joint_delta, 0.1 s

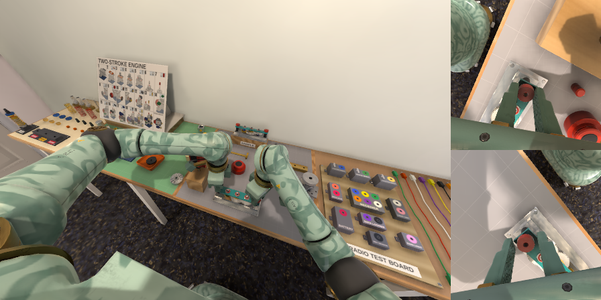R joints 43 -3 -45 93 132 164 99, 435 6 62, -1 1 -100, -87 49 1, 32. L joints 75 39 -85 110 102 -105 29, 435 158 64, 0 1 -100, 96 27 0, 21. Torso joints 302. Base. Head 20 45. Camera 156 28 561, 67 24 -71, 34 -94 0

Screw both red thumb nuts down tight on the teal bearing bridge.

R520517474499577458418505 L511499486501502510650515 B500500500
